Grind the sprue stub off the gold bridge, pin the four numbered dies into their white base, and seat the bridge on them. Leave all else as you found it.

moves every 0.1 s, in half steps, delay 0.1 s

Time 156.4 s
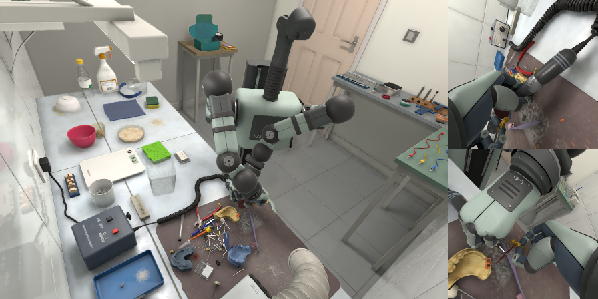C539 R542664381493600499584506554000t515529590i516544593m505538553r492537547e503573417 L532672391516595474588498548000t513464603i519456604m505460603r492464547e600582417

hold
hold
hold
hold
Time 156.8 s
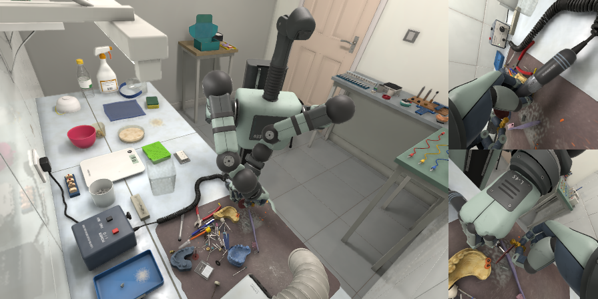C539 R542664381493600499584506554000t515529590i516544593m505538553r492537547e503573417 L532672391516595474588498548000t513464603i519456604m505460603r492464547e600582417

hold
hold
hold
hold
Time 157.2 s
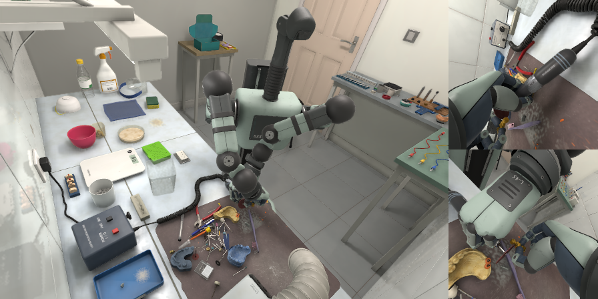C539 R542664381493600499584506554000t515529590i516544593m505538553r492537547e503573417 L532672391516595474588498548000t513464603i519456604m505460603r492464547e600582417

hold
hold
hold
hold
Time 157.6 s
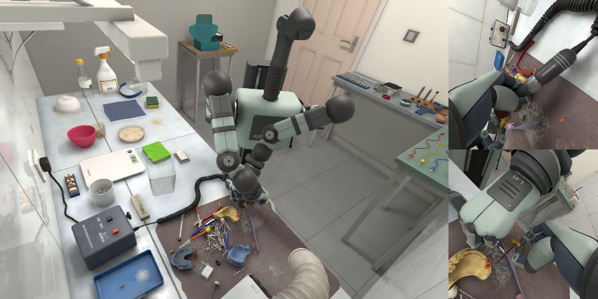C539 R542664381493600499584506554000t515529590i516544593m505538553r492537547e503573417 L532672391516595474588498548000t513464603i519456604m505460603r492464547e600582417

hold
Rt501506498i500495497
hold
hold
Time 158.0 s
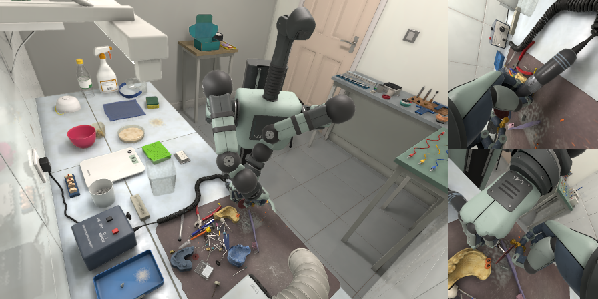C539 R542664381493600499584506554000t515529590i516544593m505538553r492537547e503573417 L532672391516595474588498548000t513464603i519456604m505460603r492464547e600582417

hold
hold
hold
hold
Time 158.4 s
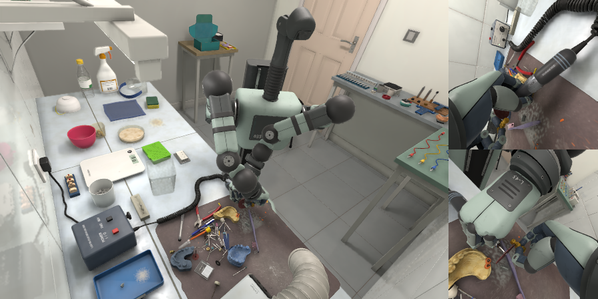C539 R542664381493600499584506554000t515529590i516544593m505538553r492537547e503573417 L532672391516595474588498548000t513464603i519456604m505460603r492464547e600582417

hold
hold
hold
hold
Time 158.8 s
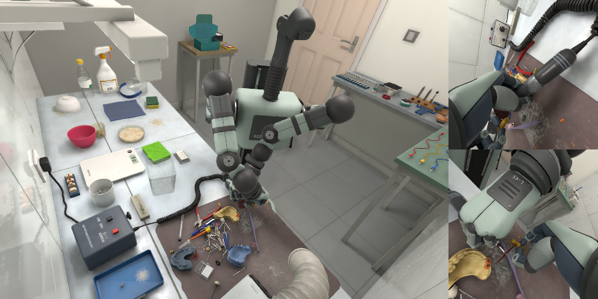C539 R542664381493600499584506554000t515529590i516544593m505538553r492537547e503573417 L532672391516595474588498548000t513464603i519456604m505460603r492464547e600582417

hold
R501500503
R499502502
hold
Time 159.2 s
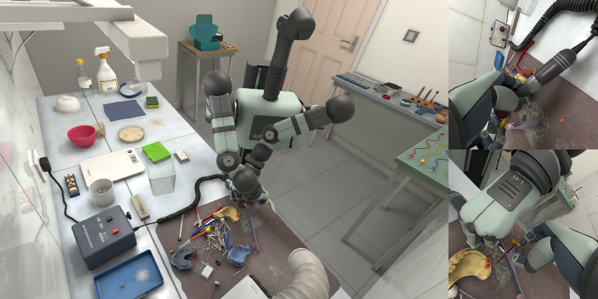C539 R542664381493600499584506554000t515529590i516544593m505538553r492537547e503573417 L532672391516595474588498548000t513464603i519456604m505460603r492464547e600582417

R501500503
hold
hold
hold
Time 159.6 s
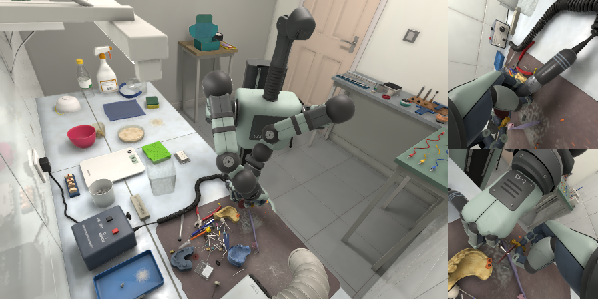C539 R542664381493600499584506554000t515529590i516544593m505538553r492537547e503573417 L532672391516595474588498548000t513464603i519456604m505460603r492464547e600582417

hold
hold
R499498502
hold
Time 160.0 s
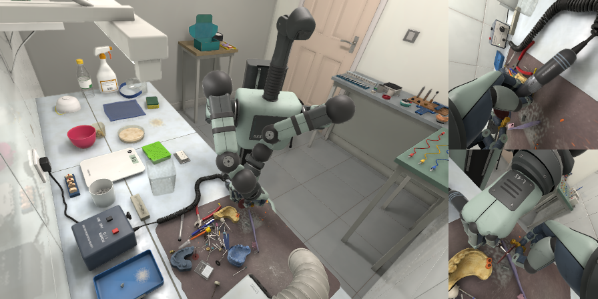C539 R542664381493600499584506554000t515529590i516544593m505538553r492537547e503573417 L532672391516595474588498548000t513464603i519456604m505460603r492464547e600582417

hold
hold
hold
hold
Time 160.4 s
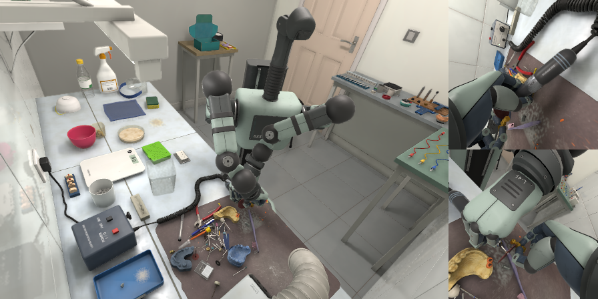C539 R542664381493600499584506554000t515529590i516544593m505538553r492537547e503573417 L532672391516595474588498548000t513464603i519456604m505460603r492464547e600582417

hold
R502500504
hold
hold
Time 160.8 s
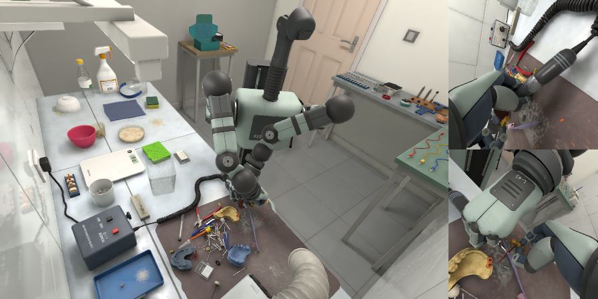C539 R542664381493600499584506554000t515529590i516544593m505538553r492537547e503573417 L532672391516595474588498548000t513464603i519456604m505460603r492464547e600582417

hold
hold
hold
Rt500506497i501494496
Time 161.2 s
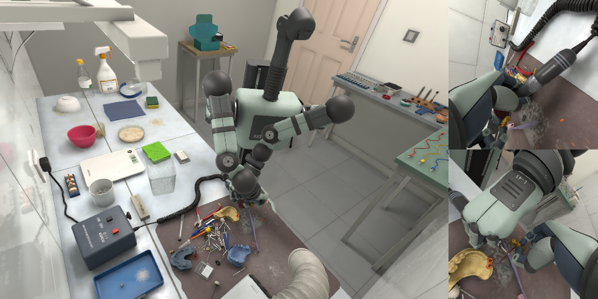C539 R542665381493600499584506554000t515529590i516544593m505538553r492537547e503573417 L532672391516595474588498548000t513464603i519456604m505460603r492464547e600582417

hold
hold
hold
hold
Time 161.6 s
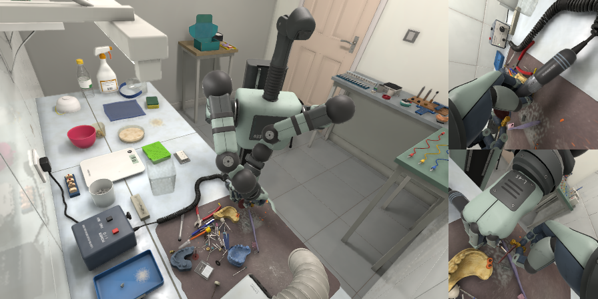C539 R542665381493600499584506554000t515529590i516544592m505538553r492537547e503573417 L532672391516595474588498548000t513464603i519456604m505460603r492464547e600582417

R500498500
hold
hold
hold
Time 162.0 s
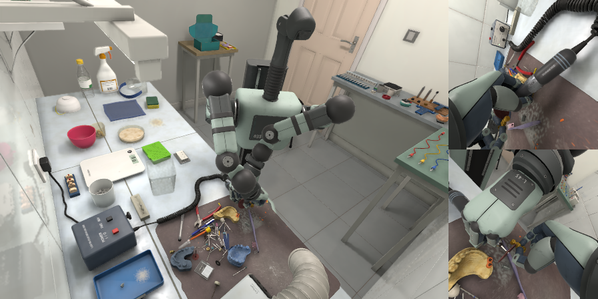C539 R542664381493600499584506554000t515529590i516544592m505538553r492537547e503573417 L532672391516595474588498548000t513464603i519456604m505460603r492464547e600582417

hold
R502498504
R504500505
R504500505
